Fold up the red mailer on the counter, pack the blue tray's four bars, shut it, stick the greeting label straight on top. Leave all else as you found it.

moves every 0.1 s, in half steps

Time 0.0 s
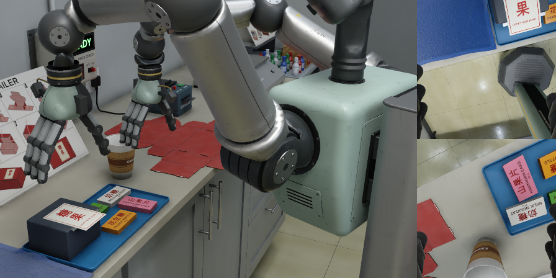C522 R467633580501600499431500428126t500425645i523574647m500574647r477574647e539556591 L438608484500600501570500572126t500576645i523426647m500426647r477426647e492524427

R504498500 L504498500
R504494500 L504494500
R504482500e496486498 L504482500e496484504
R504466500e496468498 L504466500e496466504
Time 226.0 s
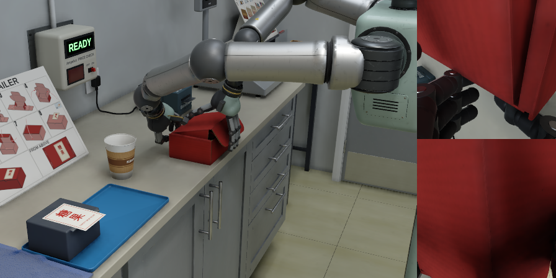C522 R509658648470594514586533462126t500406633i523574647m500575646r477574647e572552686 L473661658522570568466571438016t500518644i523485646m500484647r477484646e505577552

R483464506500500500500
R487462505
R489460505500500502500 Li500498501
R492460503501500506500
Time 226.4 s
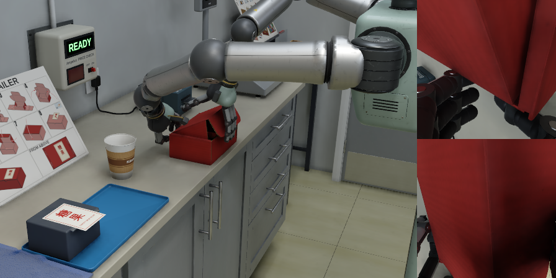C522 R506653649470594514586533462126t500406633i523573647m500575646r477573647e573548686 L473661658522570568466571438016t500518644i523485646m500484647r477484646e505577552

R489462505503500510500
R487466507505500513500 Li500498500
R483474508506502517500
R483482506508502519500i500501499r500502499
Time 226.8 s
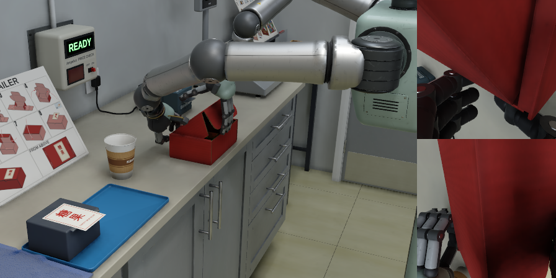C522 R503645650462591517583542463126t500406633i523573647m500575646r477572647e574545687 L473661658522570568466571438016t500518644i523485646m500484647r477484646e505578551

R489488505i500502499r500503499
Ri500502498r500504498 Li500497501
R500496500502500502500m500499501r500502499
Ri500498501m500497502r500499501
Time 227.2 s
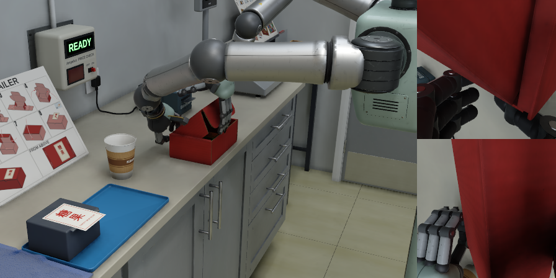C522 R502644651457588519581547464126t500406633i523576645m500576646r477577645e574545686 L473662658522570568466571438016t500518644i523484647m500484647r477484646e505578551

Ri500496503m500494503r500497502
Rt500503502i500498502m500497501
Rt500509507i500500501m500499500r500495502
Rt500515509i500501499m500501499r500498500
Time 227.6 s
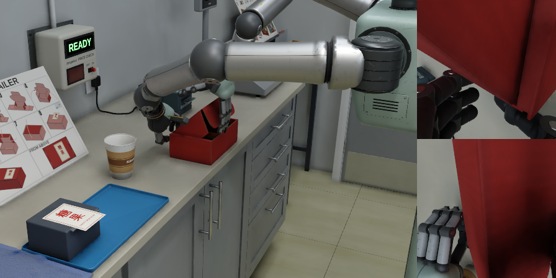C522 R502644651457588520581547464126t500408635i523576646m500575646r477575647e574545686 L473662657522570568466571438016t500518644i523484647m500484647r477484646e505578551

Rt500507505r500500499
Rt500518509m500498501r500501499 Li500498500
Rt500520509m500500501r500501500
Rt500520509i500496502m500496502r500497502
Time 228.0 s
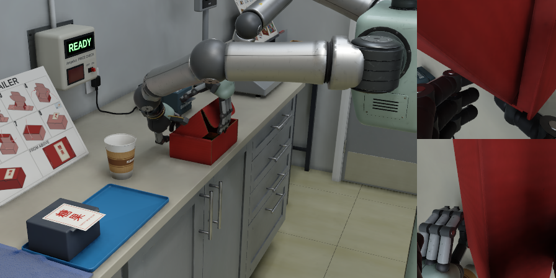C522 R501644651457588520581547464126t500425645i523577645m500577646r477576645e574545686 L473662657522570568466571438016t500518644i523484646m500484647r477484646e505578551

Rt500521507i500493504m500494503r500495503
Rt500521506i500492504m500492503r500493504
Rt500522505i500491504m500494502r500492503
Rt500521503i500494502m500498500r500497501
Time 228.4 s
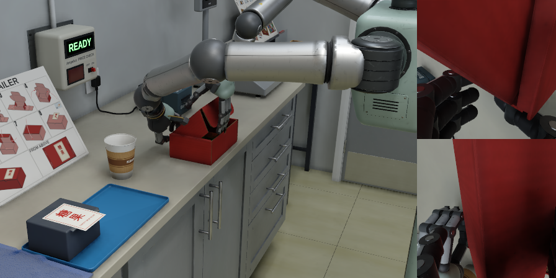C522 R502644651457588520581547464105t500448653i523571648m500571648r477571648e574545686 L474662657522570568466571438016t500518644i523484646m500484647r477484646e505578551

Ri500500499m500502498r500505497
Rt500510500i500505497m500504498r500505497
Rt500507500i500505497r500505497
Rt500507499i500506496m500502500r500501499
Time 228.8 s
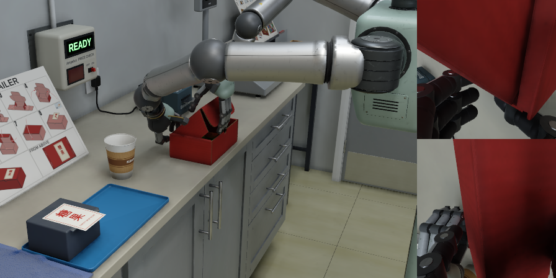C522 R501644651457588520581547464093t500464655i523575646m500574646r477575646e574545686 L474662657522570568466571438016t500518644i523484646m500484647r477484646e505578551

Rt500507499r500499500
Rt500506499i500501500
R500500502498500498500t500506499i500498502m500497502r500497502
R500502502496500496500t500506499i500497503m500494503r500495503 Li500499501
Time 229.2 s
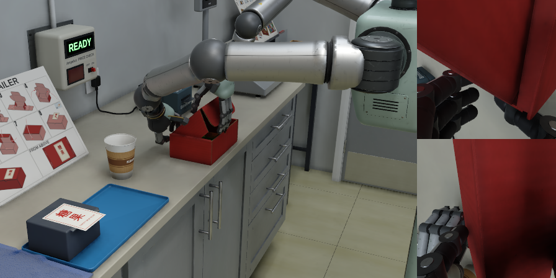C522 R501644651458589519581546464088t500471654i523577645m500576646r477575646e574545686 L474662657522570568466571438016t500518644i523484646m500484647r477484646e505578551

R500502502498500496500t500506498i500497502m500492503
R500502502498500496500m500492503r500495503
R500504500499500494500t500506498m500495501
R500504500497500494500m500497500r500497501
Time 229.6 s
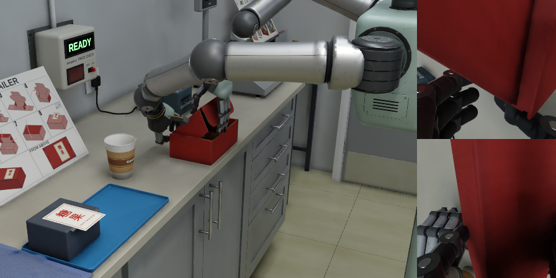C522 R501645651461590518583543463082t500472652i523575646m500572648r477574648e574545686 L474661657522570568466571438016t500518644i523484647m500484647r477484646e505578551

R500504500497500494500
R502506502497500494500
R502506500497500494500
R500506502497500494500e495502493
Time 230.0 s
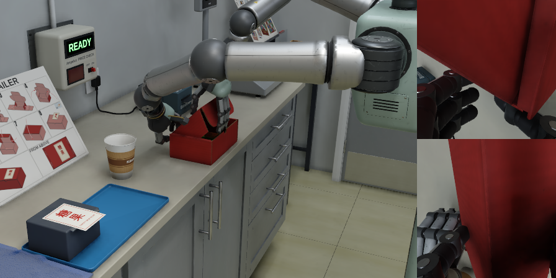C522 R501645651464592516584540463082t500472652i523575646m500572647r477574647e574546686 L474661657522570568466571438016t500518644i523484647m500484647r477484646e505578552

R500508502497500492500
R500508500497500492500 Li500499500
R502508500497500492500
R502508500497500492500i500498500m500501500r500500499
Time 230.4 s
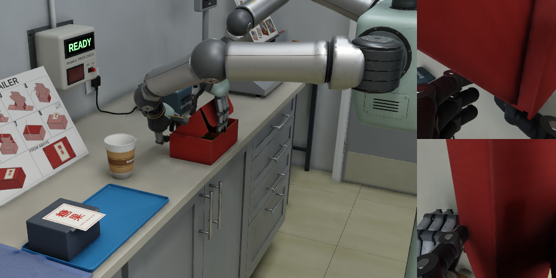C522 R500645651467593515585536462083t500472652i523575646m500573646r477574647e573545685 L474661657522570568466571438016t500518644i523484647m500484647r477484646e505578552

R502510500497500492500i500497501m500499502r500501499
R502510502497500492500i500496501m500497502 Li500498500
R502510502497500492500r500499500
R502510500497500492500i500494503m500494503r500497501
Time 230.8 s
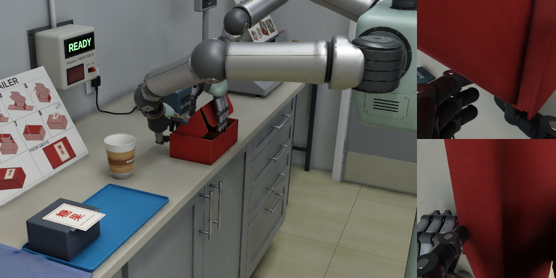C522 R500646652470595513586533462086t500471652i523575646m500575646r477575646e573546685 L474662657522570568466571438016t500518644i523484647m500484647r477484646e505578552

R504510500m500493503r500496501
hold
hold
hold
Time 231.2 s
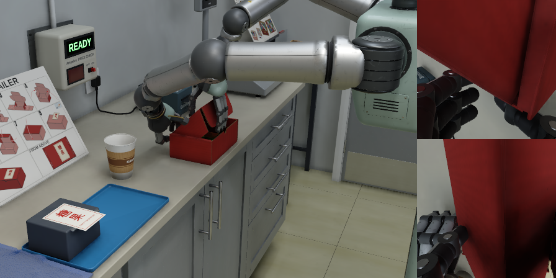C522 R499646652471595513587532461084t500471652i523573647m500573648r477572646e573546685 L474662657522570568466571438016t500518644i523484647m500484647r477484646e505578552

hold
R508514497495500487500i500502499m500503498r500500501 Li500499500
R514518495492500479500i500503498m500505497r500498502
R517518494492500481500i500505497m500505497
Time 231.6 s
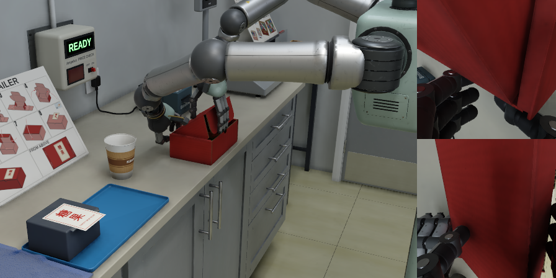C522 R501648651477597511588525461084t500473652i523575646m500575646r477574647e572547684 L474662658522570568466571438016t500518644i523484646m500484647r477484646e505578552

R517514494493500487500i500504497m500501499r500497502
R521512494497500492500i500500499m500498501
R521510492i500497501
R521510492
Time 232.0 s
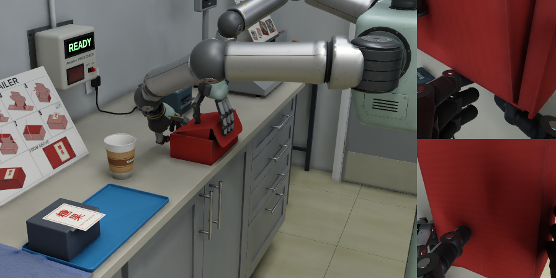C522 R503650650483598508590519460085t500473652i523577644m500576646r477574647e571549684 L474662658522570568466571438016t500518644i523483646m500484647r477484646e505577551

R519512494498500498500i500498502m500498501r500501499
R517514494r500503498
R517512494t500504499r500502498 Li500501500
R515510493t500505499
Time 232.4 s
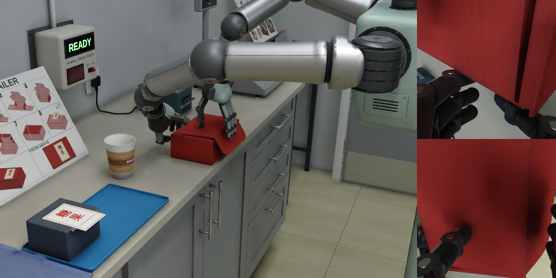C522 R507653648483598507590518460082t500475652i523575646m500574647r477574646e572550685 L474662658522570568466571438016t500518644i523483647m500484647r477484646e505577551

hold
R508504497
Rr500500501
hold
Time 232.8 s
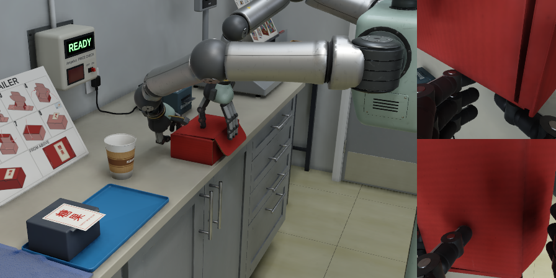C522 R507653648483598507590518460082t500475652i523574647m500574647r477575646e572550685 L474662657522570568466571438016t500518644i523484646m500484647r477484646e505577551

R502498500500500500500
Rr500499500
hold
Rt500503499
Rt500504499
R504502498t500504499
